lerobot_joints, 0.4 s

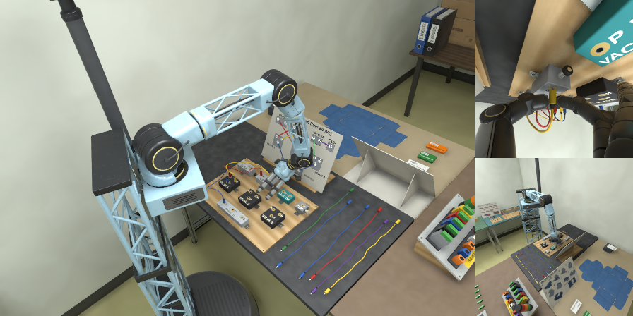R joints -13 82 2 85 42 51 106, 547 284 71, -52 43 -74, -64 -77 0, 13, tips 0 -21 158, 30 117 163, 0 16 160, -30 116 164. Torso joints 843. Camera 99 -960 1393, 17 74 -66, 94 -32 -11
{"j1.pos": -13.2, "j2.pos": 81.6, "j3.pos": 1.8, "j4.pos": 84.6, "j5.pos": 42.2, "j6.pos": 50.5, "j7.pos": 105.8, "grip.pos": 9, "thumb_x.pos": 0.0, "thumb_y.pos": -20.6, "thumb_z.pos": 157.7, "index_x.pos": 30.3, "index_y.pos": 116.6, "index_z.pos": 163.4, "middle_x.pos": 0.0, "middle_y.pos": 16.1, "middle_z.pos": 160.3, "ring_x.pos": -30.3, "ring_y.pos": 116.3, "ring_z.pos": 163.8, "t1.pos": 842.5}

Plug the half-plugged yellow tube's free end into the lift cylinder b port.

{"j1.pos": -13.1, "j2.pos": 81.6, "j3.pos": 1.8, "j4.pos": 84.7, "j5.pos": 42.3, "j6.pos": 50.5, "j7.pos": 105.8, "grip.pos": 0, "thumb_x.pos": 0.0, "thumb_y.pos": -16.1, "thumb_z.pos": 155.3, "index_x.pos": 30.3, "index_y.pos": 121.8, "index_z.pos": 159.1, "middle_x.pos": 0.0, "middle_y.pos": 6.5, "middle_z.pos": 156.1, "ring_x.pos": -30.3, "ring_y.pos": 121.3, "ring_z.pos": 159.4, "t1.pos": 842.5}
